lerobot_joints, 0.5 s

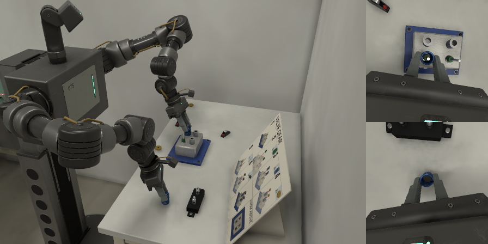R joints 101 30 -111 117 -65 -15 -24, 524 -176 39, 29 10 -95, 32 -95 0, 27. L joints 114 28 -116 132 -67 -21 4, 496 187 100, 45 -5 -89, -13 -99 0, 28. Torso joints 723. Base. Camera 848 -981 830, -26 83 -50, 95 30 0
{"right_j1.pos": 101.2, "right_j2.pos": 29.8, "right_j3.pos": -110.7, "right_j4.pos": 116.7, "right_j5.pos": -65.1, "right_j6.pos": -14.7, "right_j7.pos": -23.8, "right_grip.pos": 25, "left_j1.pos": 113.7, "left_j2.pos": 27.8, "left_j3.pos": -116.1, "left_j4.pos": 132.3, "left_j5.pos": -67.5, "left_j6.pos": -21.0, "left_j7.pos": 3.9, "left_grip.pos": 25, "t1.pos": 722.8, "forward.pos": 0.0, "left.pos": 0.0, "turn_left.pos": 0.0}

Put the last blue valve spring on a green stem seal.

{"right_j1.pos": 106.0, "right_j2.pos": 25.0, "right_j3.pos": -109.2, "right_j4.pos": 117.3, "right_j5.pos": -66.6, "right_j6.pos": -9.9, "right_j7.pos": -18.9, "right_grip.pos": 0, "left_j1.pos": 113.8, "left_j2.pos": 28.0, "left_j3.pos": -116.1, "left_j4.pos": 132.5, "left_j5.pos": -67.5, "left_j6.pos": -21.0, "left_j7.pos": 4.0, "left_grip.pos": 39, "t1.pos": 721.8, "forward.pos": 0.0, "left.pos": 0.0, "turn_left.pos": 0.0}
